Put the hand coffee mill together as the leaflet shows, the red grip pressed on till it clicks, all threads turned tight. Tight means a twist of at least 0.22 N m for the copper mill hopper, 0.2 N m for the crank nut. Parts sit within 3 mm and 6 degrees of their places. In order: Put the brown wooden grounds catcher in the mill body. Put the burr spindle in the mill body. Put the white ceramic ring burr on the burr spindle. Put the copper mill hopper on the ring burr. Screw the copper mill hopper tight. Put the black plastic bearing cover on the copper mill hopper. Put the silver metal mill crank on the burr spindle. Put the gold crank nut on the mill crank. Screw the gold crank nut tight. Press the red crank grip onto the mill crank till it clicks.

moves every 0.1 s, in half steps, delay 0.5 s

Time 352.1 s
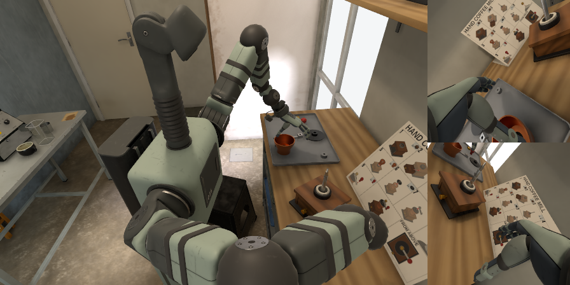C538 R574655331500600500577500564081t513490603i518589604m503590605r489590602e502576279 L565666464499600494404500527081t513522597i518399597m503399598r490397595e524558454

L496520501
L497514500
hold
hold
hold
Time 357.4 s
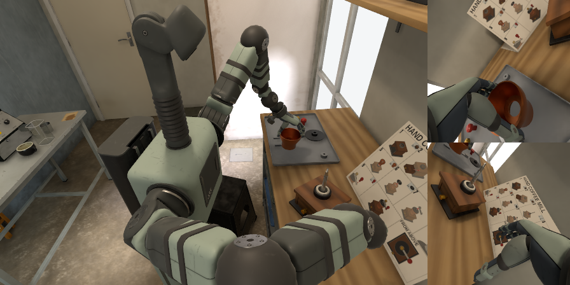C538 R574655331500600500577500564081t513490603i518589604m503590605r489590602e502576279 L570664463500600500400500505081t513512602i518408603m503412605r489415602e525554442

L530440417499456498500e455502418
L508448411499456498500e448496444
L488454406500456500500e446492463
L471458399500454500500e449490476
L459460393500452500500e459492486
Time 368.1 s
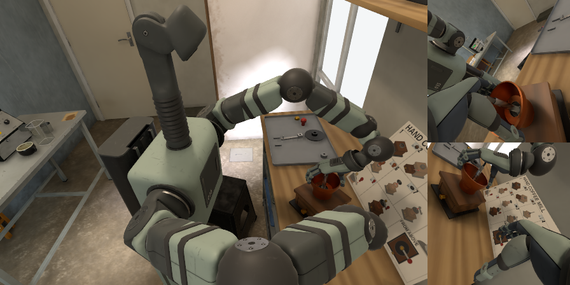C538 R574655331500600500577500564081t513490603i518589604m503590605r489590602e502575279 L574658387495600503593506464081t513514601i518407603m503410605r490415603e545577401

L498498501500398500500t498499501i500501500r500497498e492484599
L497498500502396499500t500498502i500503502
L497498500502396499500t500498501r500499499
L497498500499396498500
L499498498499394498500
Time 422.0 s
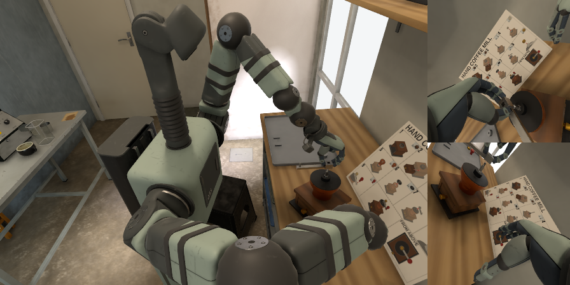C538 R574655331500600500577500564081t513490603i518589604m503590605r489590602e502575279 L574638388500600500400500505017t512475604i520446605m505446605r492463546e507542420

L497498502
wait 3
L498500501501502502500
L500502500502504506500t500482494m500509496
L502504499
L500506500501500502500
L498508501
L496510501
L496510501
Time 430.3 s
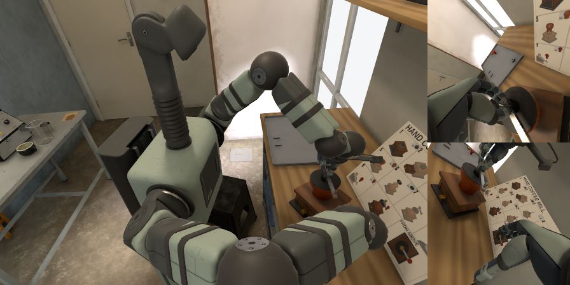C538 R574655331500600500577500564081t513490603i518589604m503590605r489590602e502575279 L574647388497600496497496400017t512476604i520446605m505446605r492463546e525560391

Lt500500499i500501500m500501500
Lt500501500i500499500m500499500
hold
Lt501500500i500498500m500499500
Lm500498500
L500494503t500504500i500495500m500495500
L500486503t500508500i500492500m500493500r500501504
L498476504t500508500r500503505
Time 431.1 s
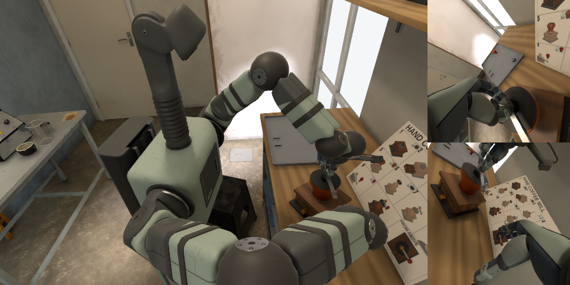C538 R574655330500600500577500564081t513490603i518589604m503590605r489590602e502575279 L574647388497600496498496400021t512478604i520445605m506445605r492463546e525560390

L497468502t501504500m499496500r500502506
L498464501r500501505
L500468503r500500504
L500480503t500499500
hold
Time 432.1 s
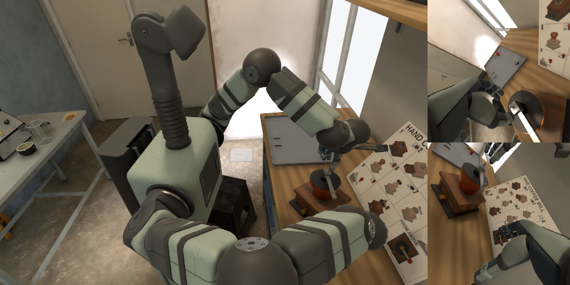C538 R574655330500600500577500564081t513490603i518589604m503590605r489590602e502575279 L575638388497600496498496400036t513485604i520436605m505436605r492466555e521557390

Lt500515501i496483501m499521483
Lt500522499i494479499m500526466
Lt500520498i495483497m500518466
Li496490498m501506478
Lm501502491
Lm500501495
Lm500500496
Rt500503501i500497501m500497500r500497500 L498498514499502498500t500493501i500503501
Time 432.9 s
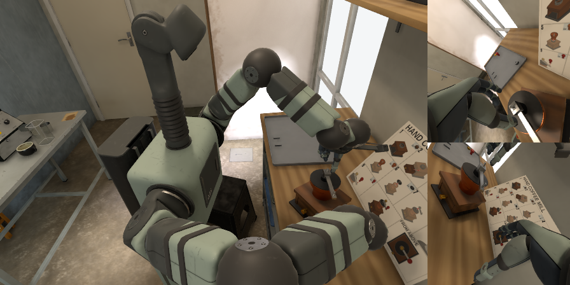C538 R574655331500600500577500564081t513490603i518589604m503590605r489590602e502575279 L575638388497600496498496400046t513498605i517421606m504457588r492466555e521557390

Rt500507501i500493501m500493500r500493500 L501494532499504498500t500489501i500506501
Rt500510501i500490501m500490500r500490500 L506488554500508500500t500488501i500509501
Rt500511500i500490500m500489500r500489500 L508486577502514499500t500489500i500510500
Rt500511500i500490500m500489500r500489500 L511486597502518499500t500490500i500506499
Rt500511500i500490500m500489500r500489500 L512488611500518500500t500495500
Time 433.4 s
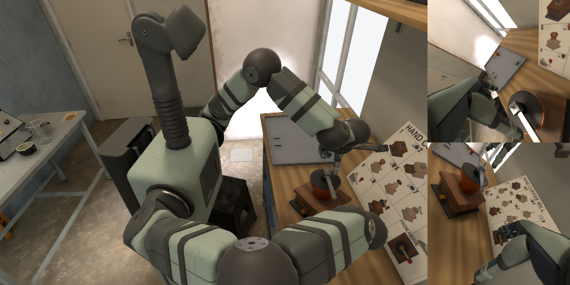C538 R574655330500600500577500564081t513490603i518589604m503590605r489590602e502575279 L575638388497600496497496400060t513510603i513413604m505464563r492466555e521557391

Rt500511500i500489500m500489500r500489500 L514496617500520500500t500494500i500504499
Rt500511500i500489500m500488500r500489500 L514508617502520499500t500496500i500503500
Rt500505500i500498500m500499500r500495500 L514522617502520499500i500504500
Rt501521496i500490498m500494499r500495500 L514534617502520499500t500498500i500504500
Rt500499500i500497500m500498500r500498500 L515540619500522497500
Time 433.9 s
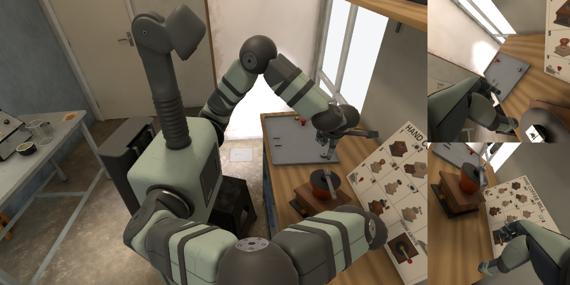C538 R574655330500600500577500564061t513503604i518576605m503577605r490576602e502575279 L577636404498600497488497401038t513495605i513426607m505463563r492466555e520552400

Rt500500501i500497500m500495500r500497500 L515544622500522497500t500497500m500500499
Rt500507499i500495500m500497500 L515544622500522497500t500490499i500509499m500500498r500500499
Rt500499500i500501500m500499500 L514544620502520499500t500499500i500502500m500500499r500500501
R497496502504504502500i500501500 L514544620502520499500t500502500i500499500
R498492507510510507500 L514544620500522497500m500500501r500500501
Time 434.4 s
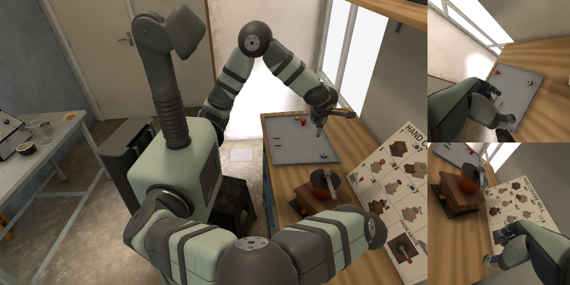C538 R574655331500600500577500564028t513522604i518561605m503564605r490563602e502575279 L582641439497600498468497405029t513489605i513432606m505463563r492466555e522549424

R497488512517516512500 L517542621500522497500
R497484520525524516500 L515542622502522499500
R497480522534530522500 L514544620502522499500
R495476526543536523500 L514544617500522497500
R495476529549540521500 L515542619500520497500
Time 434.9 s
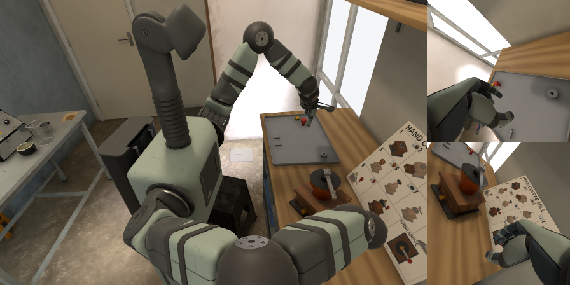C538 R574655331500600501578500563026t513521604i518560605m503561605r490561602e502575279 L586652469498600499451498413023t513485604i513436605m505463562r492466556e526554441

R493476530552542518500 L515542619500520497500
R493476530553542513500 L515542619500522497500
R491476532553542510500 L517544618500522497500
R490478533552538506500 L512540599502518499500
R491484534550536502500 L505536566502512499500
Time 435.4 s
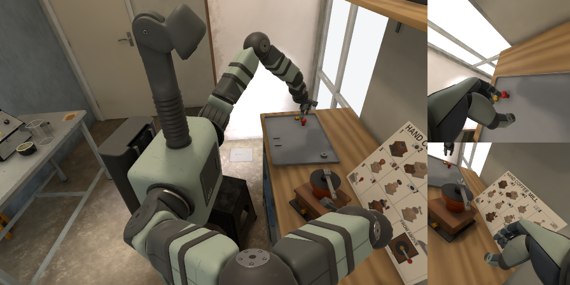C538 R573650339486593534592500539030t513518604i518561605m503561605r490561602e501581274 L592666505499600499433499426027t513488604i513433605m505463562r492466556e528571466

R492494536537528499500 L503530533500506497500
R497508535522516499500 L500526513
R500514536510508500500e525524513 L500522503
R500516530 L497522500500500500500
R499512521 L498514497
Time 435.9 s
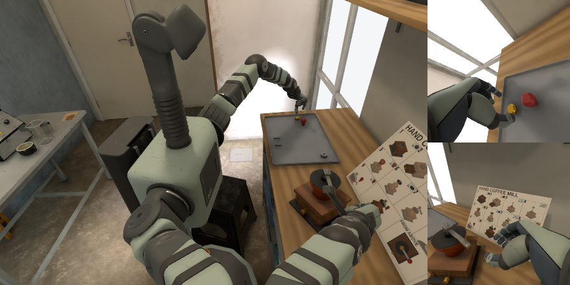C538 R572643348497568573600500505030t513518604i518561605m503561605r490561602e498590266 L596677533500600500422499438027t513488604i513433605m505463562r492466556e529592478

L498504497
hold
hold
hold
R497500500
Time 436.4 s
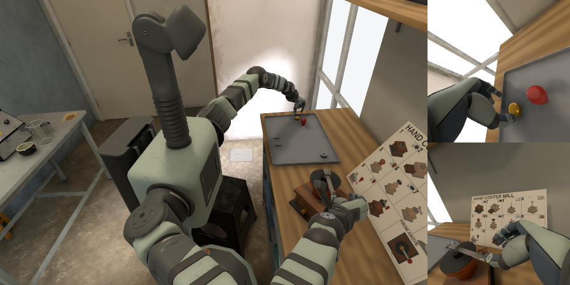C538 R573645359508553584599501490030t513518604i518561605m503561605r490561602e503598267 L596686538500600500420500440027t513488604i513433605m505463562r492466556e530603481

hold
hold
hold
hold
hold
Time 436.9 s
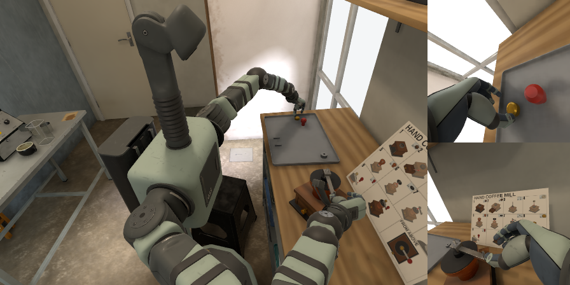C538 R573645359508553584599500490030t513518604i518561605m503561605r490561602e503598267 L597686538500600500420500440027t513488604i513433605m505463562r492466556e530604481

L496496495
L495494494
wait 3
L492500496
L488502494
L489506496
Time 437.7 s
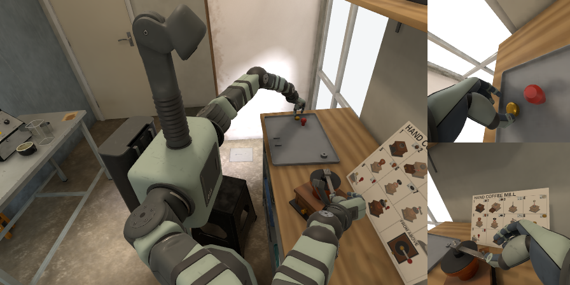C538 R573645360508553584599500490030t513518604i518561605m503561605r490561602e503598267 L596686538500600500420500440027t513488604i513433605m505463562r492466556e530603481

L492512496
L495516496
L496518498
L496516498
L496510498
hold
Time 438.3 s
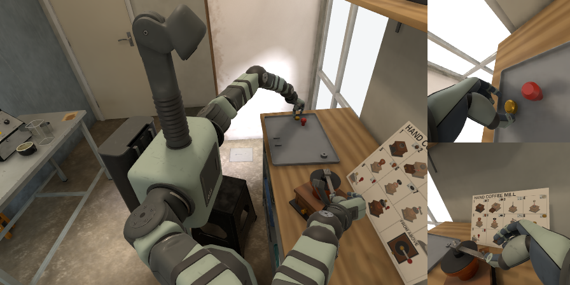C538 R573645359508553584599500490030t513518604i518561605m503561605r490561602e503598267 L595687537500600500420500440027t513488604i513433605m505463562r492466556e529602481

L496498498
hold
hold
Lt500496500i499503500
Lt500492500i499507500
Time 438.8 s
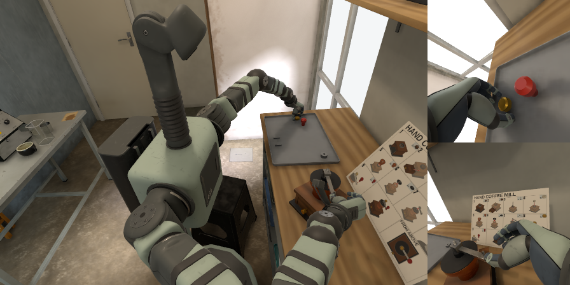C538 R573645360508553584599500490030t513518604i518561605m503561605r490561602e503598267 L595691537500600500420500440027t513488604i513433605m505463562r492466556e530606481

Lt500489500i500510500
Lt500489500i500511500
Lt500497499i500505499r500500499
Lt501493498i501509498m500500498r500500498
Lt501489496i502512496m500500497r500500497
Lt501488497
Lt501488497i502512497m500500497r500500498
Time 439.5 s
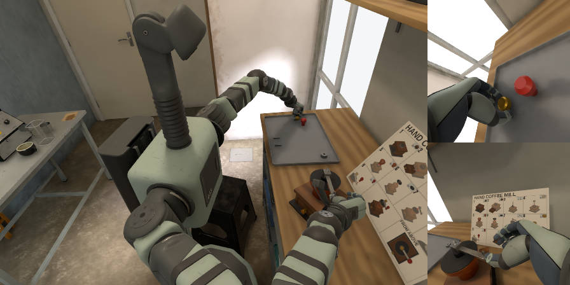C538 R573645359508553584599500490030t513518604i518561605m503561605r490561602e503598267 L595692537500600500420500440013t513478605i513442606m505463562r492466556e530606481

Lr500500498
Lm500500497r500500498
Lr500500498
hold
Lm500500498r500500498
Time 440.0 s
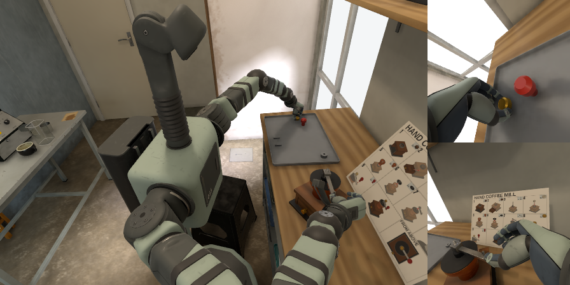C538 R573645360508553584599500490030t513518604i518561605m503561605r490561602e503598267 L595692537500600500420500440011t513477604i513444605m505463559r492466553e530606481

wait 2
L498486497m500500498r500499498
L498474497
L496464495
L494462489
L494458469500498500500m500499499r500499499
L492452446500494500500
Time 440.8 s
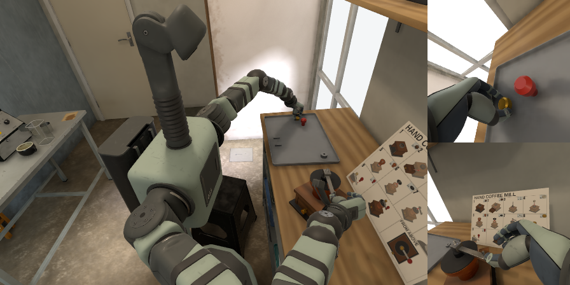C538 R573645359508553584599500490030t513518604i518561605m503561605r490561602e503598267 L595692537500600500420500440011t513477604i513444605m505463555r492466549e530606481

L486448423503490500500e494412472
L483448405503486500500
L481450399500486500500
L481454399498486501500
L484458399498486501500
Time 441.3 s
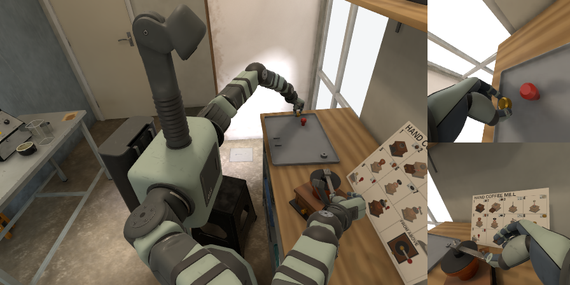C538 R573645360508553584599500490030t513518604i518561605m503561605r490561602e503598267 L594683533500600500421500439011t513477604i513444605m505463553r492464547e529592479

L484462397500488500500
L483464395500488500500
L481466393498486501500
L482468391498484501500
L482470391501484502500
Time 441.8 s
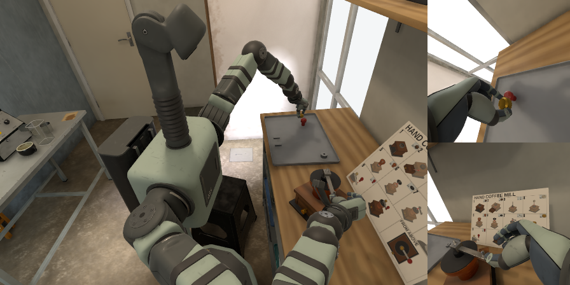C538 R573645359508553584599500490030t513518604i518561605m503561605r490561602e503598268 L590670507500600500429501430012t513477604i513444605m505462553r492464547e526570467

L483470392501486502500
L483468392500486500500
L483468392500486500500
L482468391500486500500
L482470391498484501500e493486428
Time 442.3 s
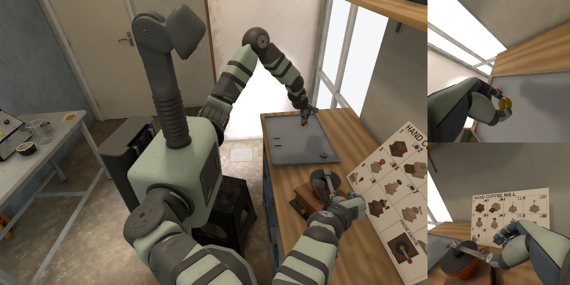C538 R573645359508553584599500490030t513518604i518561605m503561605r490561602e503598268 L587662482501600500437500422012t513477604i513444605m505462553r492464547e526560454

L483470392500484500500
L483468392500486500500
L483468392500486500500
L483468392499486498500
L483470392497486500500
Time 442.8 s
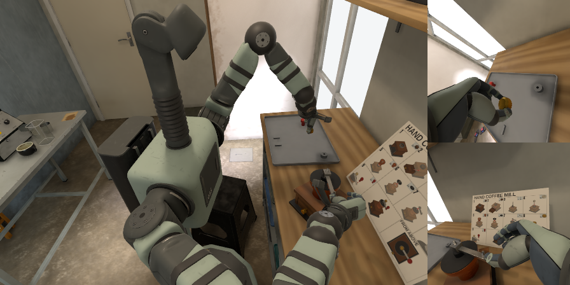C538 R573645359508553584599500490030t513518604i518561605m503561605r490561602e503598268 L582653450500600501449501414012t513477604i513444605m505462553r492464547e526551429

L484470394498484501500
L484470394500484500500
L484470394500486500500
R498500501 L484472399500488500500e494520439
R496508511502500499500 L488482421500490500500e508522458
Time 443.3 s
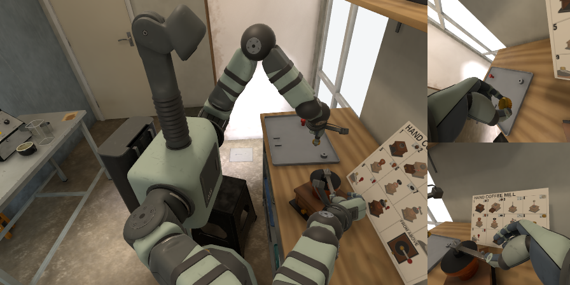C538 R573645359508553584599500490030t513518604i518561605m503561605r490561602e503598268 L578645420501600501462501408012t513477604i513444605m505462553r492464547e520549409

R494516522500498497500 L491494449498492501500e516522475
R497522532 L496504478e517518489
R501524537 L498508494e518512497
R501520537 L498512501
R500514530 L498512504
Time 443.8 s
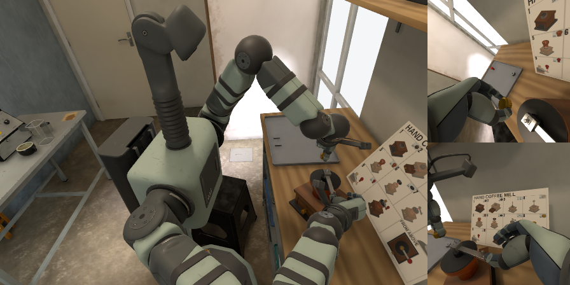C538 R572645359508553584599500490030t513518604i518561605m503561605r490561602e503598268 L574638394501600501473501404012t513477604i513444605m505462553r492464547e517552395

R499508516 L497508502
R498502504
hold
hold
hold
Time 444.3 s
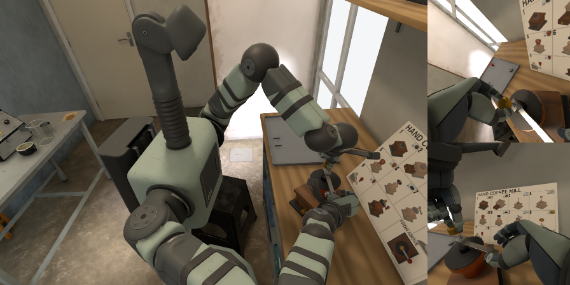C538 R572651367508553585600499491030t513518604i518561605m503561605r490561602e509602273 L573639387500600500477500403012t513477604i513444605m505462553r492464547e521556393

hold
hold
R500498503 L498500504
L499502506
R498498504 L499502506
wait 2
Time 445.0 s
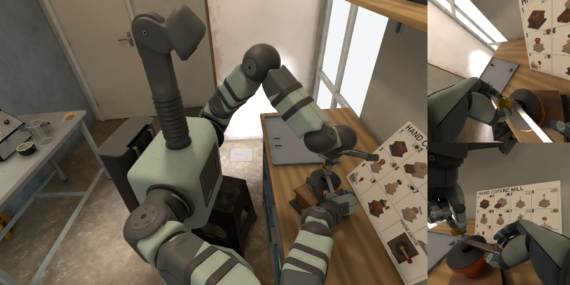C538 R572652368508553585600499491030t513518604i518561605m503561605r490561602e510602273 L573640387500600500477500403012t513477604i513444605m505462553r492464547e521556393

L497498502
hold
L501500502507498502500
L506502501512498506500
L504506499
L500508500
L497498502
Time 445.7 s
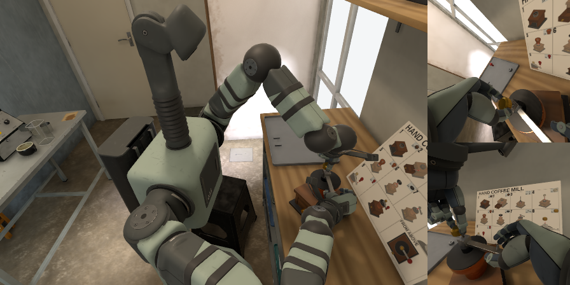C538 R573652369508553585600499491030t513518604i518561605m503561605r490561602e510602274 L573640388500600500477500403012t513477604i513444605m505462553r492464547e521556393

hold
hold
hold
hold
hold
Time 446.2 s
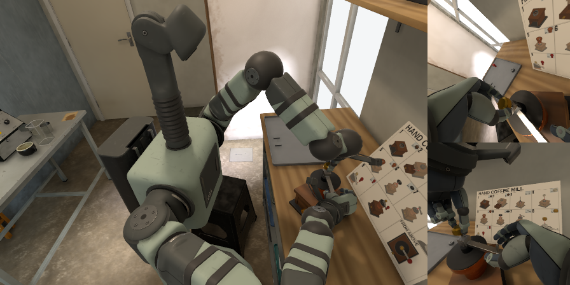C538 R573652368508553585600499491030t513518604i518561605m503561605r490561602e510602274 L574641387497600506478505403011t513477604i513444605m505462553r492464547e522559389

L497496502
L498492501
L498490501
L497490502
L497492502
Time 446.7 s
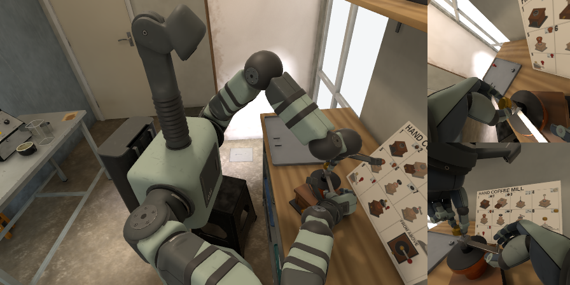C538 R573652369508553585600499491030t513518604i518561605m503561605r490561602e510602274 L574641387497600506477505403011t513477604i513444605m505462553r492464547e521559389

hold
hold
hold
hold
L498502501
